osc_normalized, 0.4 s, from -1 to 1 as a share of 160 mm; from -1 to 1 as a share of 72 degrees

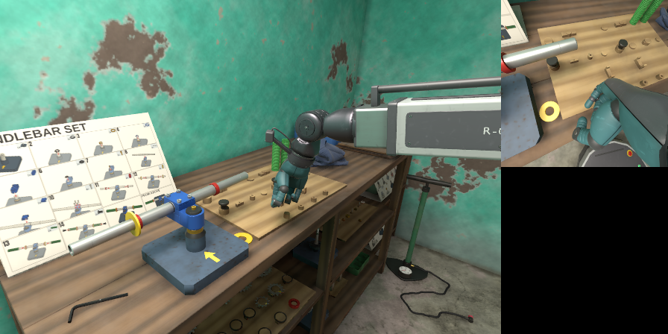R 586 232 73, -21 53 -82, 73 -48 -49, 6, tips 18 30 104, 18 66 105, 6 37 87, -9 31 78, -19 32 70. Base. Camera 83 650 433, 77 -53 -36, -56 -83 2

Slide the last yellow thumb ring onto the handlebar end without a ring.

[0.010, 0.123, -0.051, -0.085, -0.098, 0.182, 0.87, 0.000, 0.000, 0.000, 0.000, 0.000, 0.000, 0.000, 0.000, 0.000, 0.000, 0.000, 0.000, 0.000, 0.000, 0.000, 0.000, 0.000, 0.000]
